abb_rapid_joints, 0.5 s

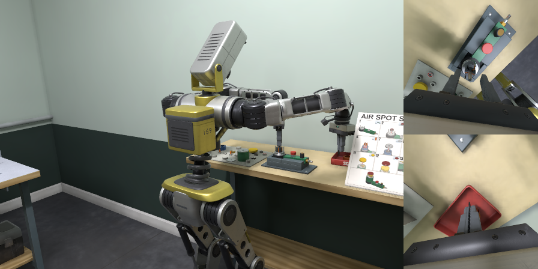R joints 98 42 -113 62 104 -78 44, 556 -341 64, -1 0 -100, 45 89 0, 2. L joints 95 -8 -93 78 95 -88 23, 384 -123 109, 0 0 -100, -89 -46 0, 46. Torso joints 406. Base. Camera -975 -908 536, 71 67 -23, 67 -74 -6
T_ROB_R: MoveAbsJ [98.4,42.0,-113.3,62.2,104.2,-77.8,44.2], vmax, fine, tool0;
T_ROB_R: g_MoveTo 1.8;
T_ROB_L: MoveAbsJ [94.7,-7.7,-92.6,77.9,95.2,-87.9,22.5], vmax, fine, tool0;
T_ROB_L: g_MoveTo 45.5;
Set_torso [406.4];
Set_base [0.0,0.0,0.0];

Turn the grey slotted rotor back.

T_ROB_R: MoveAbsJ [96.9,41.7,-113.2,61.9,103.8,-76.5,44.3], vmax, fine, tool0;
T_ROB_R: g_MoveTo 4.2;
T_ROB_L: MoveAbsJ [92.8,-7.5,-93.8,78.2,93.6,-86.5,23.2], vmax, fine, tool0;
Set_base [0.2,0.1,0.0];
